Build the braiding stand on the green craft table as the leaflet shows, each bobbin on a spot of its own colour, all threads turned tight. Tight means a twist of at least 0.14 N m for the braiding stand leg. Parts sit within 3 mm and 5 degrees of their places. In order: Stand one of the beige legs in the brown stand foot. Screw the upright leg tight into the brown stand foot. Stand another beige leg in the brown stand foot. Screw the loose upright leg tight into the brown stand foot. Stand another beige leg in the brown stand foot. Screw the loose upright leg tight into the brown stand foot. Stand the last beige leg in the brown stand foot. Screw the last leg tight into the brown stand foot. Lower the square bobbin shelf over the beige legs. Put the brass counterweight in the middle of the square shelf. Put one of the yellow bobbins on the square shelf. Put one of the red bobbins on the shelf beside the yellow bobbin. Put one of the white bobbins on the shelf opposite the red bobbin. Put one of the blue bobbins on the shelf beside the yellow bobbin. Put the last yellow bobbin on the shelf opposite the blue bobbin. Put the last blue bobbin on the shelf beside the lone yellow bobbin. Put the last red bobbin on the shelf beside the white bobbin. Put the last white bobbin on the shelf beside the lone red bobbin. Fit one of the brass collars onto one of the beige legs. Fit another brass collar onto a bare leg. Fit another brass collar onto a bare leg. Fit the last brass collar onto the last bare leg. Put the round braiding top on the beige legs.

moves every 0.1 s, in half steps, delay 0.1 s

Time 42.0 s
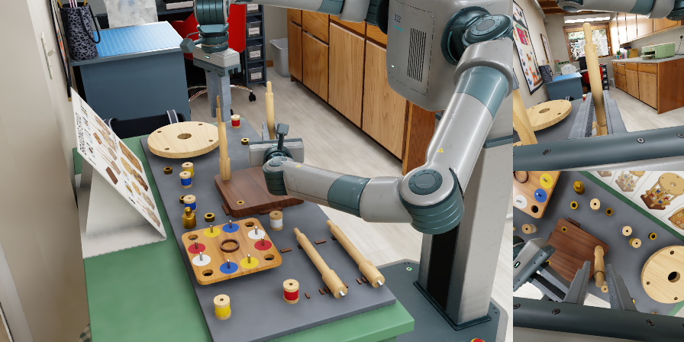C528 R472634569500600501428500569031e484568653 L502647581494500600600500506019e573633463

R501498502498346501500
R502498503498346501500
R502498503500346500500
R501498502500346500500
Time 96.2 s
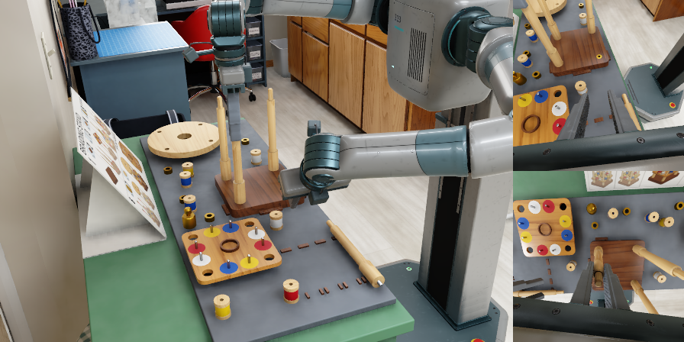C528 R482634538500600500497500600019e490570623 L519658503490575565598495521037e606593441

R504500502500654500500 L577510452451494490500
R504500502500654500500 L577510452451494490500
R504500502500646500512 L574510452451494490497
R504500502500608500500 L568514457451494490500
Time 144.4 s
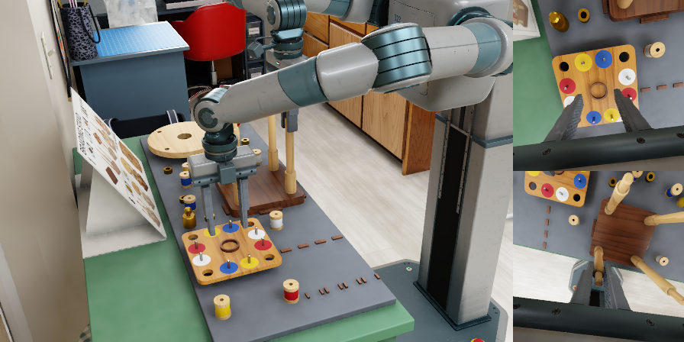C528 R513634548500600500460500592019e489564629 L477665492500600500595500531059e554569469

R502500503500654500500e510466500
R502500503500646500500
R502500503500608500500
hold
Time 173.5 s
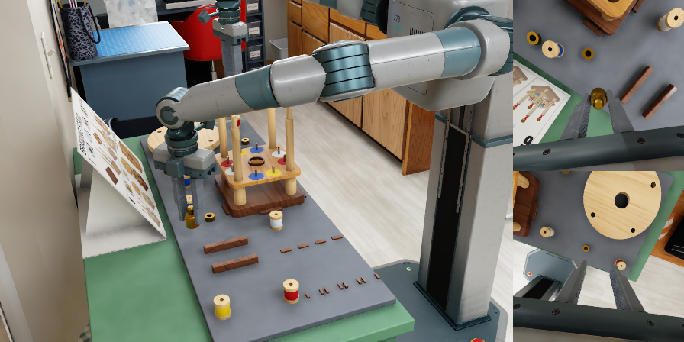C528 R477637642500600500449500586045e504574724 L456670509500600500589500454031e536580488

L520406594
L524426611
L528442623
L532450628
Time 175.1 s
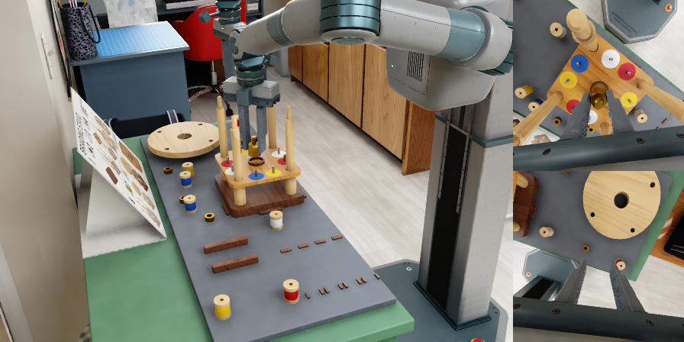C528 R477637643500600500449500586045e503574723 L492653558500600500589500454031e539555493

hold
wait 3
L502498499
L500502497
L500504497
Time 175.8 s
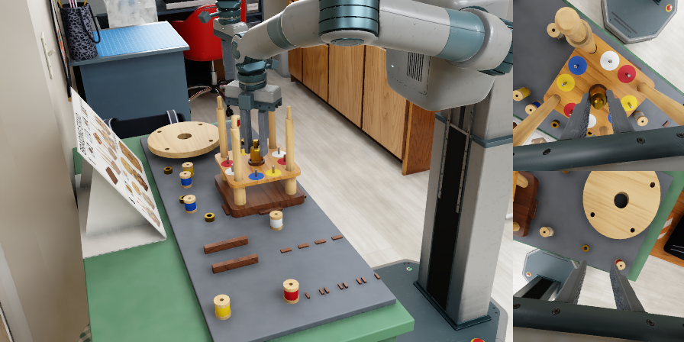C528 R477637643500600500449500586045e503574723 L493655558500600500589500454031e539556493

L502508499
L502510499
L503512500
L503510500
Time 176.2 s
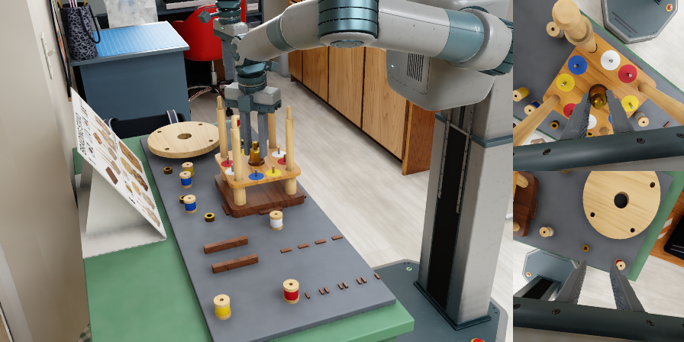C528 R477637643500600500449500586045e503574723 L492656558500600500589500454031e538557493

hold
hold
L503498498
hold
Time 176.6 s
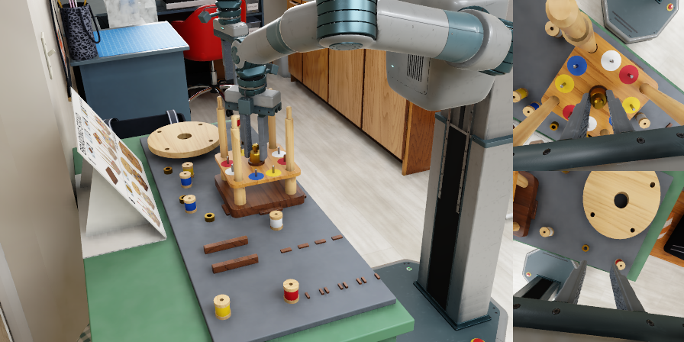C528 R477637643500600500449500586045e503574723 L492658558500600500589500454031e538558494

hold
L503500498500500500510
L503500498500500500509
hold
hold
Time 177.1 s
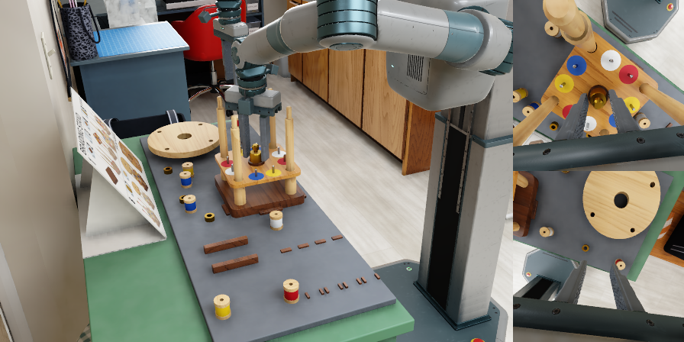C528 R477637643500600500449500586045e503574723 L492658558500600500589500454040e538558493

L502486499
L501464494
L490442475
L475430446500496500500
L460436414500494500500
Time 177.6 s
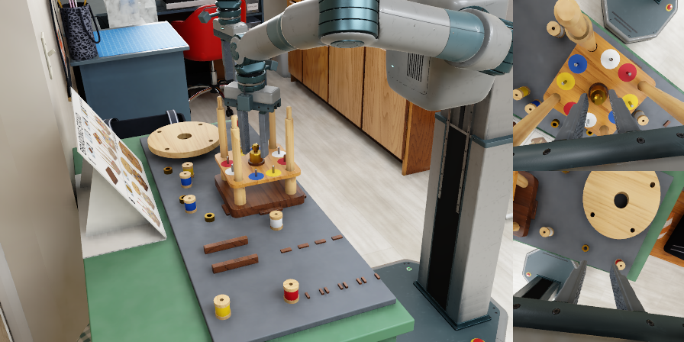C528 R477637643500600500449500586045e503574723 L492654557500600500589500454040e539556493

L448456388500492500500e531496458
L442476375500492500500e525512457
L437490369500490500500e519522462
L440498366498490501500
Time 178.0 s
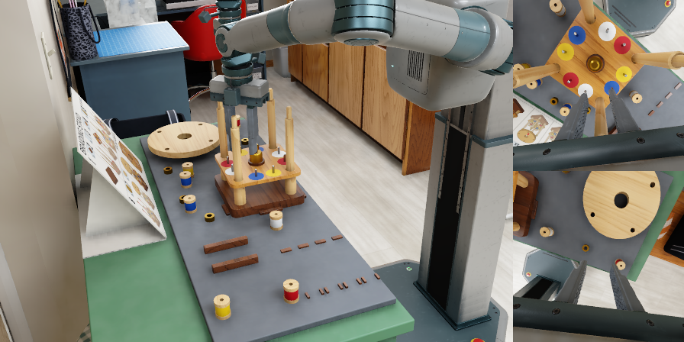C528 R477637643500600500449500586045e503574723 L485646545500600500590500457040e544554486

L445502365498490501500
L454508361498490501500
L464514358498490501500
L477524355498490501503
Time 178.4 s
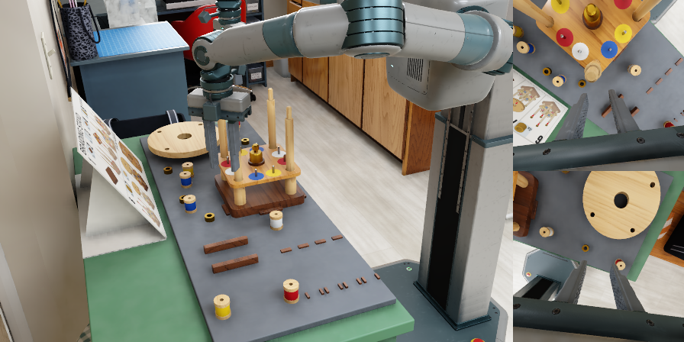C528 R477637643500600500449500586045e503574723 L474646521500600501593500462040e547559480

L490530355498492501500e525538460
L501536356498492501500e527534461
L508540359500492503500
L513542358498490501500
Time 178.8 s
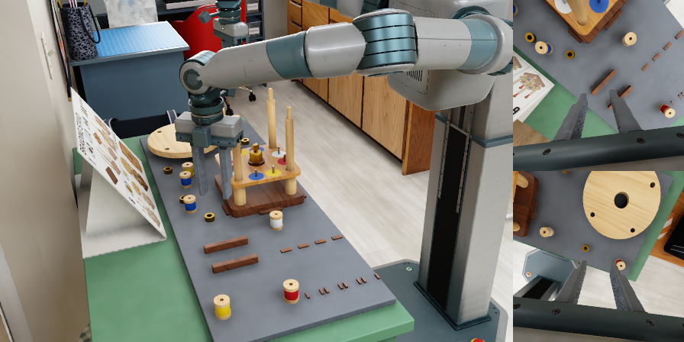C528 R477637642500600500449500586045e503574723 L471651499500600500594500467043e551565473

L516544358498490501500
L516544358498490501500
L516544358500490500500
L515544361500490500500
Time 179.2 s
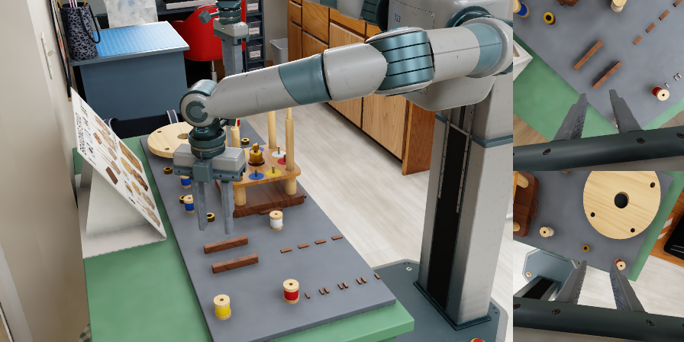C528 R477637642500600500449500586045e503574723 L473658477500600500596500471043e556571467

L516546365498490501500
L514546382498492501500
L513546406498494501500
L507536438
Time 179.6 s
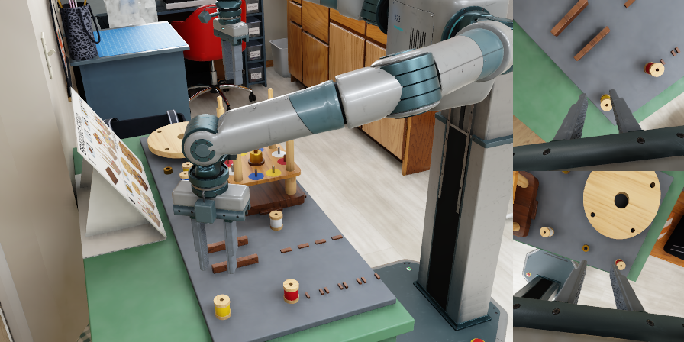C528 R477637642500600500449500586045e503574723 L474665455500600501597500477043e558579464

L504522466
hold
hold
R503498500
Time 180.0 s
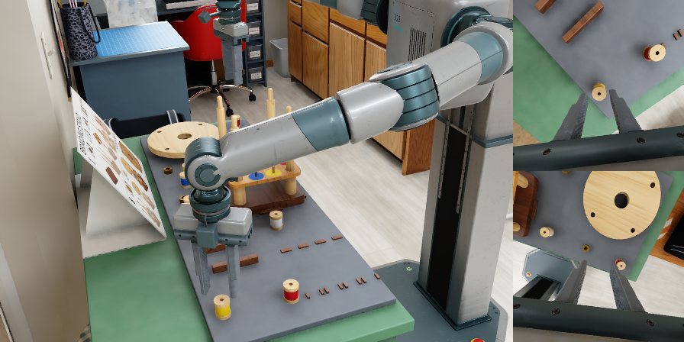C528 R477637642500600500449500586045e503574723 L475670447500600501598500478043e557583464

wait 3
L504498502
L504498505
Le489496509
L501496504
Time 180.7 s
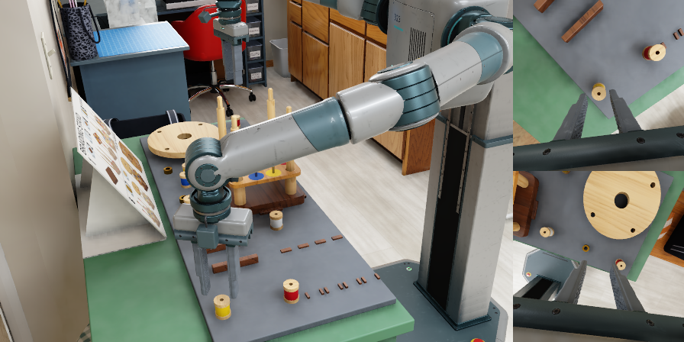C528 R477637642500600500449500586045e503574723 L475670447500600500598500478043e557583464

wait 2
L503498500
hold
L504502499
L506516498
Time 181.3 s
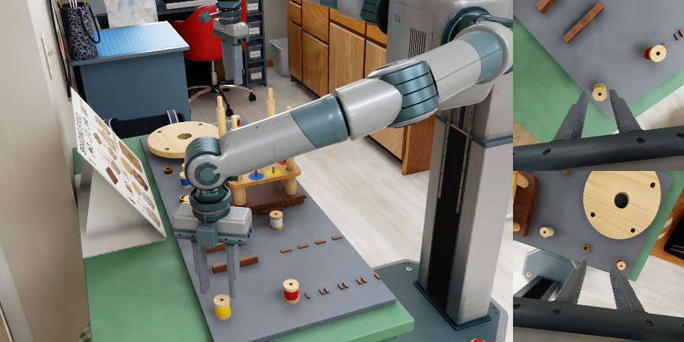C528 R477637642500600500449500586045e503574723 L475670448500600500598501478043e557582464

L506534498499500498500
L506544498
L504544499
L503532500
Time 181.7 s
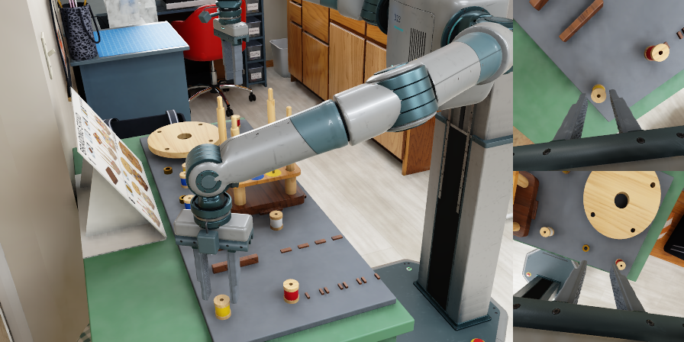C528 R477637642500600500449500586045e503574723 L475674447500600500598500478043e556584464

hold
hold
L504500502
L504500502498500501480
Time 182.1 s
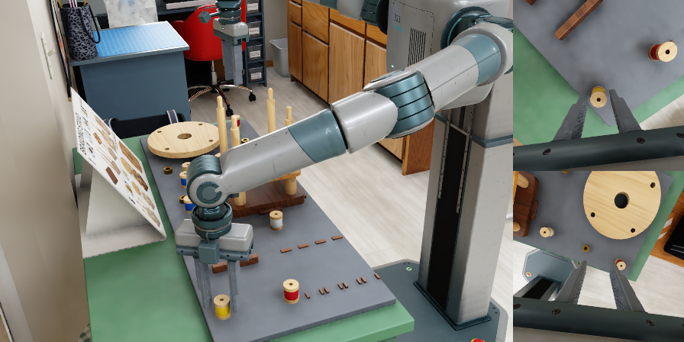C528 R477637642500600500449500586045e503574723 L475678447500600500598500478043e556587465

hold
L503498500
hold
hold
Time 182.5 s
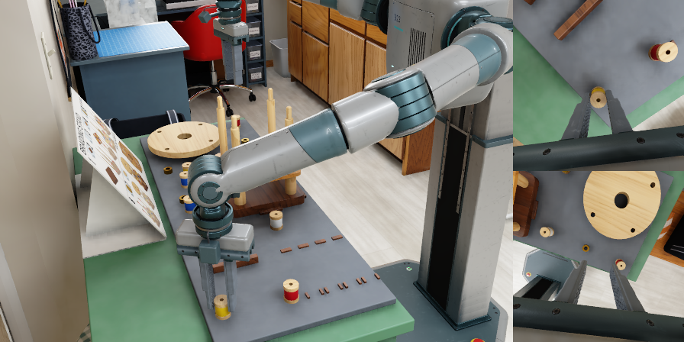C528 R477637642500600500449500586045e503574723 L475679447500600499598500478028e556587465

hold
L506478511502498499500
L510456525502500499500
L519438556503506500500
L528434585503514500500
L537438608502518499500
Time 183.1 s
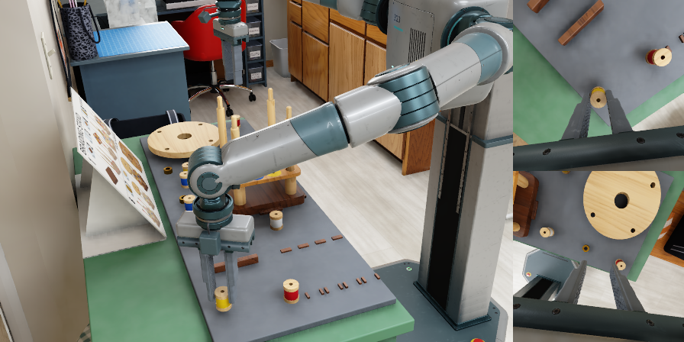C528 R477637642500600500449500586045e503574723 L476674450500600500597500478028e558583463

L542444622502520499500
L544448631502522499500
L545452632502522499500e514452499
L544452633502522499500e507454505
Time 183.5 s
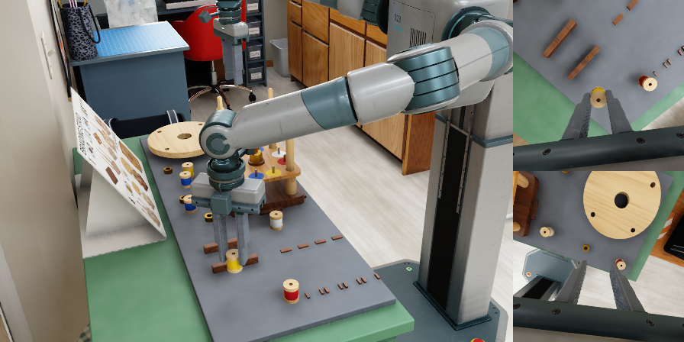C528 R477637642500600500449500586045e503574723 L481666465500600500595500469028e564574460

L544452633502520499500e500456510
L545452635502520499500e496458514
L545454635502520499500e489460519
L545452635502522499500e485462522
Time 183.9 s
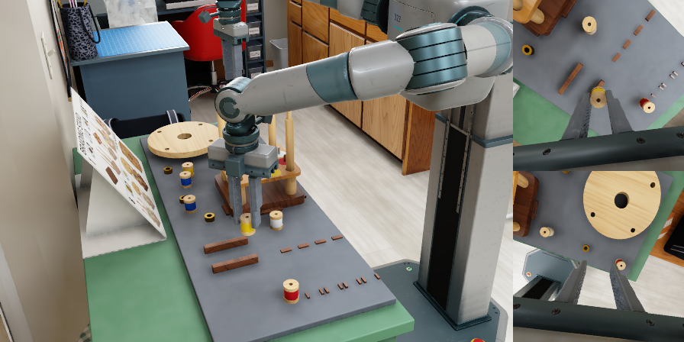C528 R477637642500600500449500586045e503574723 L489658489500600500590500457028e566566460

L545454632502522499500e479460529
L545454632502522499500
L544456633500522500500
L541460636500522500500
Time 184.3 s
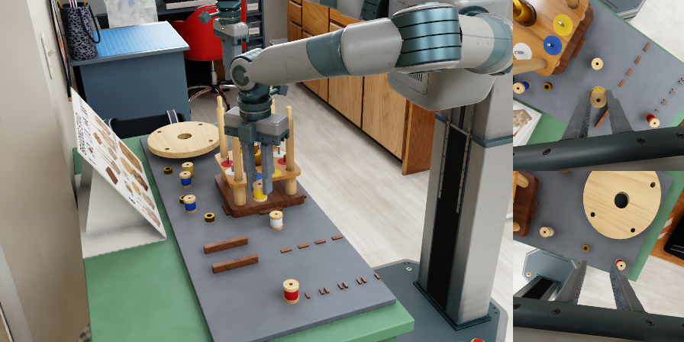C528 R477637642500600500449500586045e503574723 L495651510500600500585500447028e564559464

L536464637500522500500
L529478630502520499500e446474560
L521492621502518499500
L513514591503514500500
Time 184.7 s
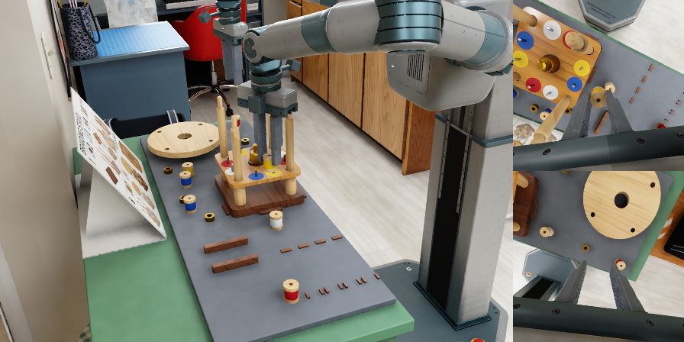C528 R477637642500600500449500586045e503574723 L500645528500600499579500438028e557554472

L508528562
L506528533
hold
L504506505500500500500
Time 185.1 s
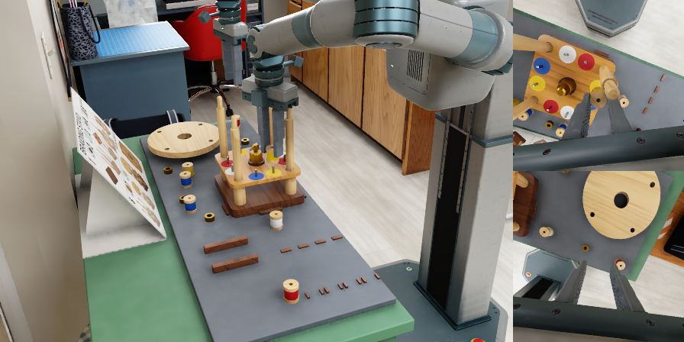C528 R477637643500600500449500586045e503574723 L502648543500600500574500433028e551554478

hold
hold
hold
L503498498
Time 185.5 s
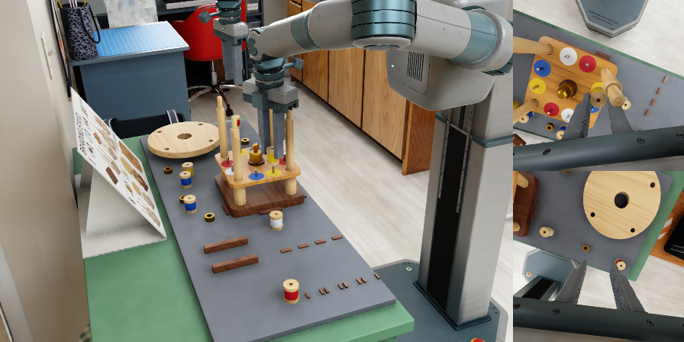C528 R477637642500600500449500586045e503574723 L503649544500600500574500433028e550554479

hold
L503498495
L503498495
L503498495
hold
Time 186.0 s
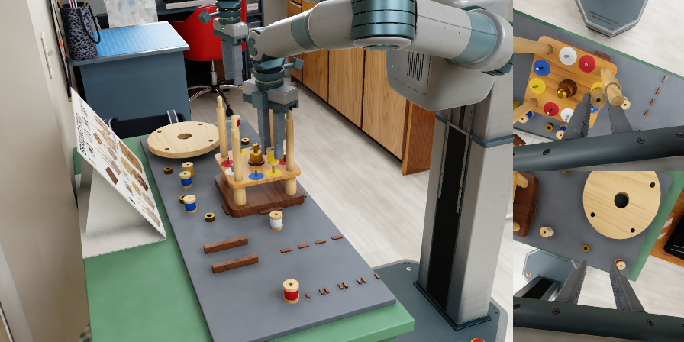C528 R477637642500600500449500586045e503574723 L503649544500600500574500433028e550554478

hold
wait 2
L502502499
L502506499
L500510500
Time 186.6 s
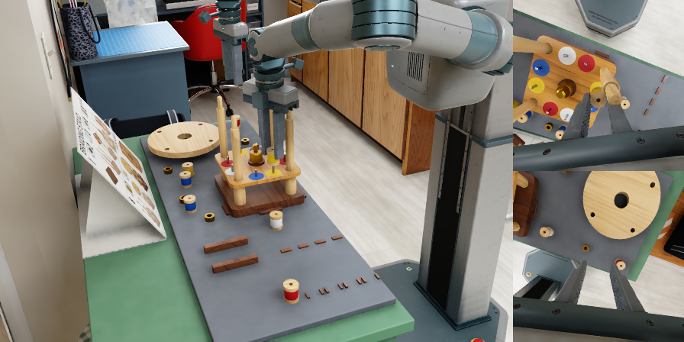C528 R477637642500600500449500586045e503574723 L503649543500600500574500433028e551554478

L500512500
L502514499
L502514499
L504514499
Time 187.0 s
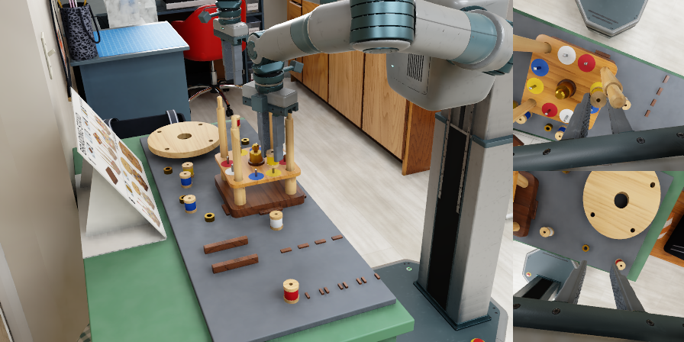C528 R477637642500600500449500586045e503574723 L502651543501600500574500433028e550556478

L503512500
L503512500
L502512499
L502512499
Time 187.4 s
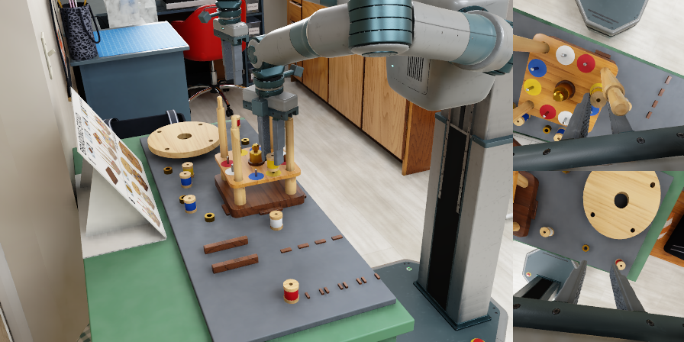C528 R477637642500600500449500586045e503574723 L502653543501600500574500433028e549557478

L503512498
L504512499
hold
hold
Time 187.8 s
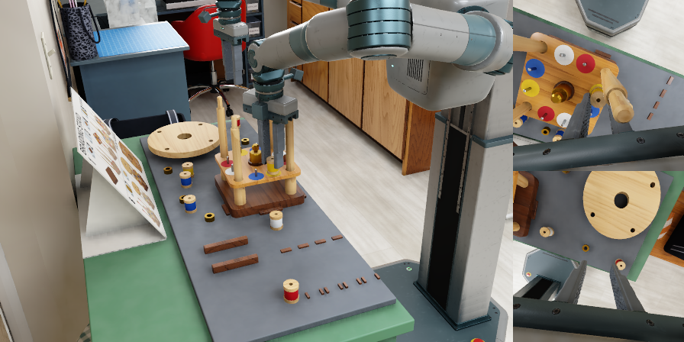C528 R477637642500600500449500586045e503574723 L502656543500600500574500433028e549558478

hold
hold
hold
L502500499500500500510
hold
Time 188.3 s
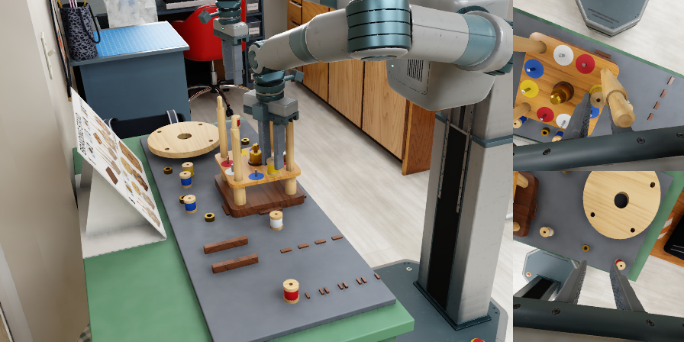C528 R477637642500600500449500586045e503574723 L502656543500600500574500433028e549559478

hold
hold
L503490498
L503470498e506484501
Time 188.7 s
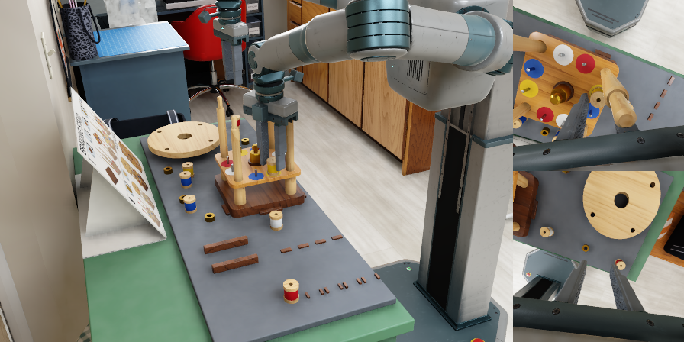C528 R477637642500600500449500586045e503574723 L502656543500600500574500433038e549559478

L502450486e518472494
L502438458498496501500e535468477
L502440422497494502500e552474459
L503464391497492502500e562492443
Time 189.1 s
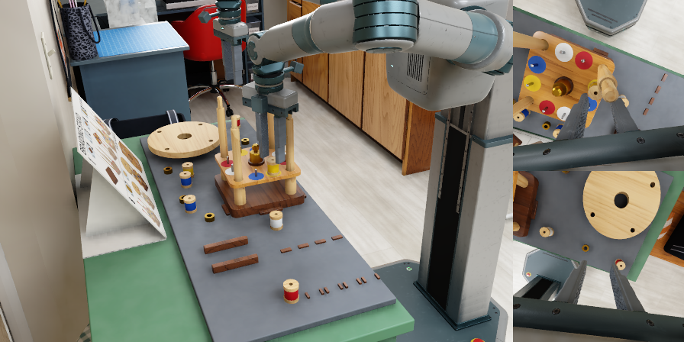C528 R477637643500600500449500586045e503574723 L502649540500600500575500433038e551555477

L507490370495490504503e567506437
L511514362495488504500e569520433
L513524358494488505500e569526436
L513528358494486505500e569530438
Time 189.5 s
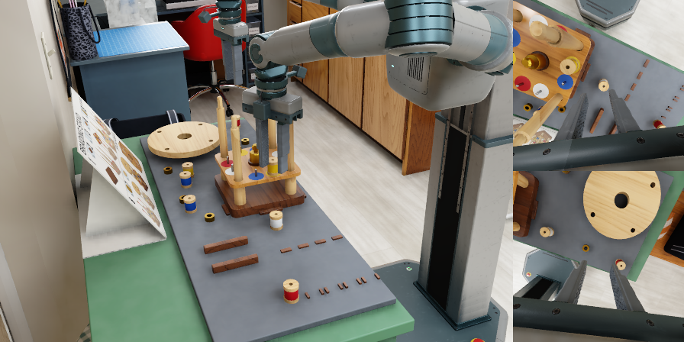C528 R477637642500600500449500586045e503574723 L503648520498600498578500437041e562555467

L516530358492488503500e568530444
L517532360492488503500e564532449
L517534360492488503500e563534453
L517534360494488505500e561536457
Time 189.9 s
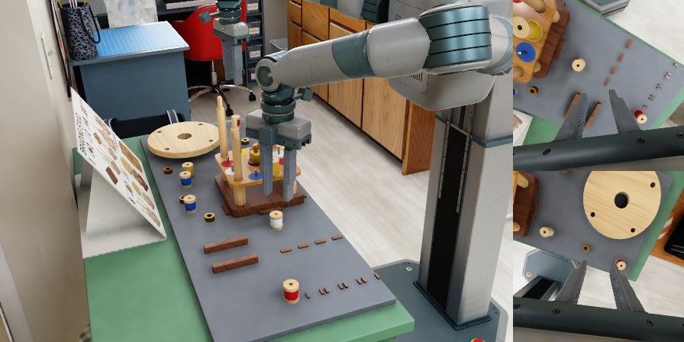C528 R477637642500600500449500586045e503574723 L504653498496600494582500443041e573559458

L517534360494488505503e559534461
L516534358494488505500
L516536362494486505500
L514544369492486503500
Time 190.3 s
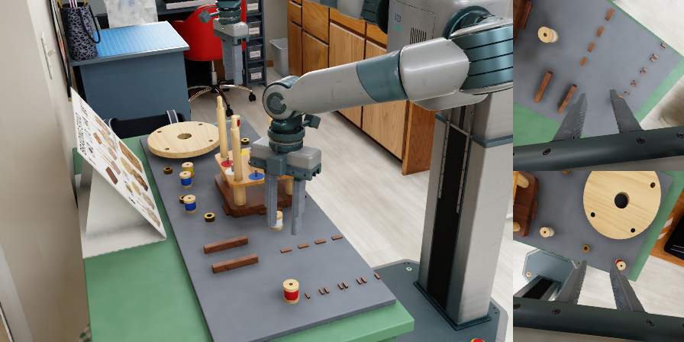C528 R477637642500600500449500586045e503574723 L506658476495599491586500448044e584564451

L514550385494488502500
L510556416
L508552445
L505536473
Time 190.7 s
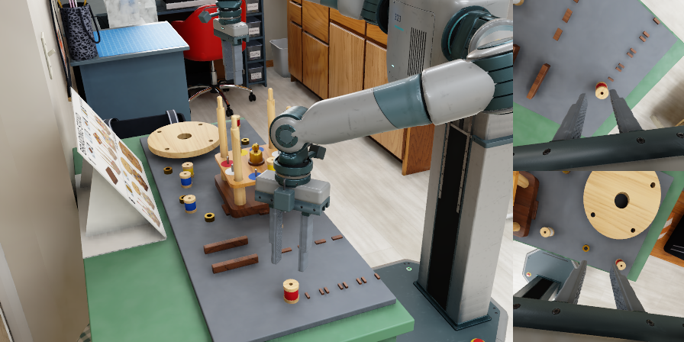C528 R477637642500600500449500586045e503574723 L508665460494599489588500453044e590570447

hold
L503504498498500501500
hold
L501498502
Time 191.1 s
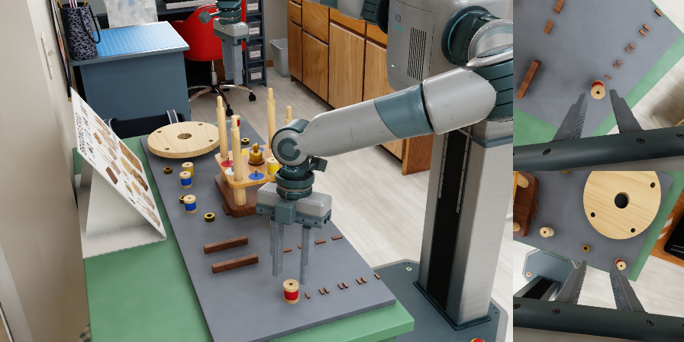C528 R477637642500600500449500586045e503574723 L508670456494599488589500454044e590573446

hold
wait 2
L501498504
L499498506
hold
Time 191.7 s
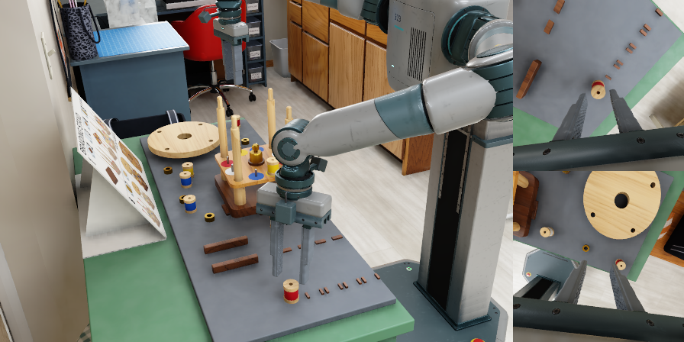C528 R477637642500600500449500586045e503574723 L508670456494599488589500454044e590573446

hold
hold
hold
L503514500
L504532499498500501500e498530497
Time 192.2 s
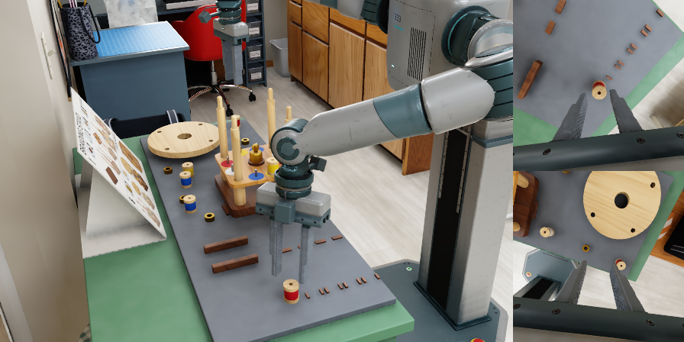C528 R477637642500600500449500586045e503574723 L508670457494599488589500454044e590573446

L504544499e496546495
L503544500
L503532500
hold
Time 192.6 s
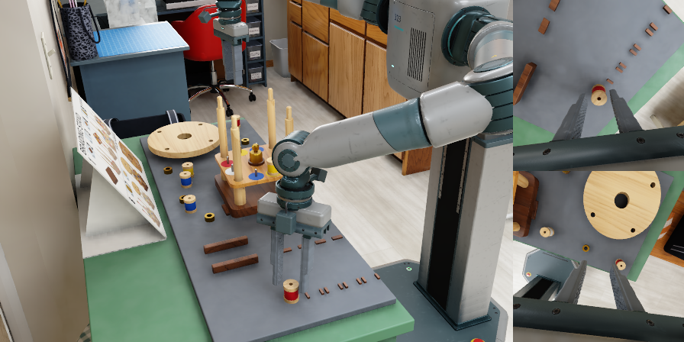C528 R477637642500600500449500586045e503574723 L508676457494599487589500454044e590578446

hold
hold
hold
L502498499500500500479
hold
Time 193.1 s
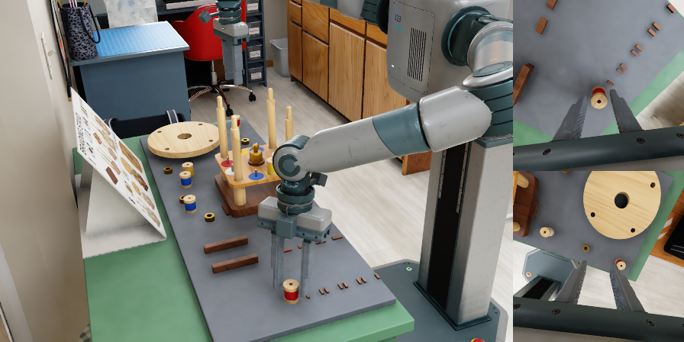C528 R477637642500600500449500586045e503574723 L508678457493599487589500454044e589580446

hold
hold
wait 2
L501472504
L500448513
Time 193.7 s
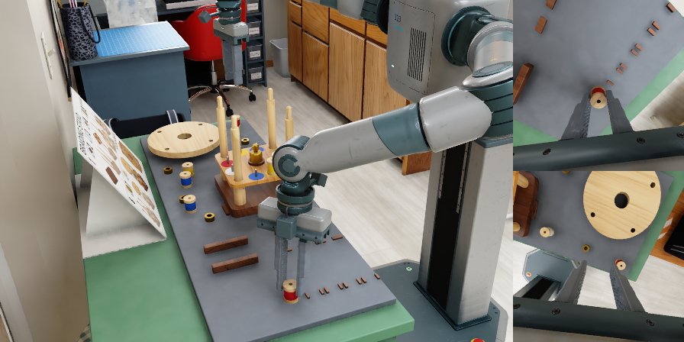C528 R477637642500600500449500586045e503574723 L508678456494599487589500454029e589580446

L495424542501496502500
L493418575500490500500
L487426610500486500500e453456524
L485438629500482500500e435458534
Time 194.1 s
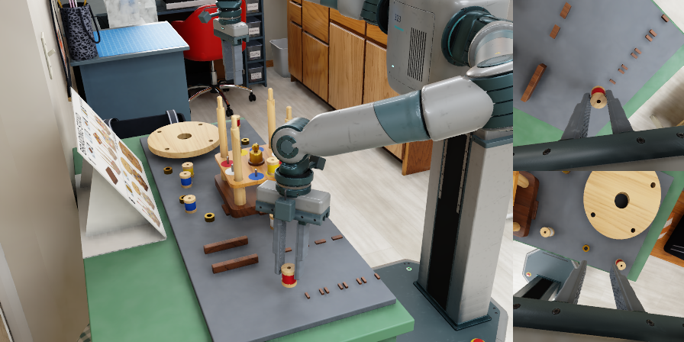C528 R477637642500600500449500586045e503574723 L507671460493599488589501455029e590576446

L482448642502480499500e423462541
L481454644502480499500e419462546
L483456646502480499500e414464552
L483456646500480500500e412462559
